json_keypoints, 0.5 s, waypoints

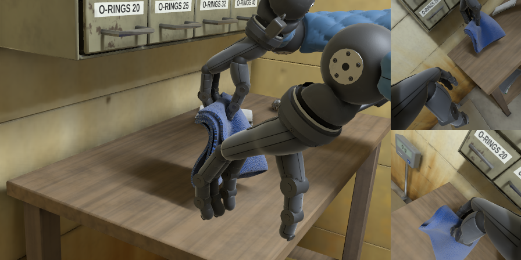R 538 -200 994, -6 4 -100, 81 -58 -7, 7, tips 18 40 121, 25 63 125, 6 63 125, -13 57 121. L 590 97 959, 0 0 -100, -60 80 0, 70, tips 17 -3 123, 27 -90 125, 6 -90 125, -16 -90 121. Camera 791 574 1222, -24 -92 -31, -97 24 5
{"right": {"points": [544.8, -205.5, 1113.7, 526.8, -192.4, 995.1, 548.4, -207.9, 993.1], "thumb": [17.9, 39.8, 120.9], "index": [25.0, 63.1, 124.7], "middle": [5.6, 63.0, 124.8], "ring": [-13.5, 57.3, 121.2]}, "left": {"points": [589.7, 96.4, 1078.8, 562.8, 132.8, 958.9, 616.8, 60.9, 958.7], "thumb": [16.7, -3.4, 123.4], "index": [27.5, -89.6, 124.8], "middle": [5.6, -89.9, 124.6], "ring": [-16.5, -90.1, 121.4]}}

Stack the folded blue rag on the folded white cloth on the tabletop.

{"right": {"points": [451.9, -373.0, 1116.5, 431.7, -363.0, 998.2, 449.5, -371.9, 996.1], "thumb": [20.4, 59.4, 112.1], "index": [24.0, 46.4, 118.6], "middle": [5.6, 54.0, 120.8], "ring": [-13.5, 56.8, 121.1]}, "left": {"points": [589.5, 95.7, 1078.9, 562.6, 132.1, 959.1, 616.6, 60.2, 958.8], "thumb": [16.8, -3.5, 123.4], "index": [27.2, -89.9, 124.7], "middle": [5.6, -90.1, 124.6], "ring": [-16.5, -90.3, 121.4]}}
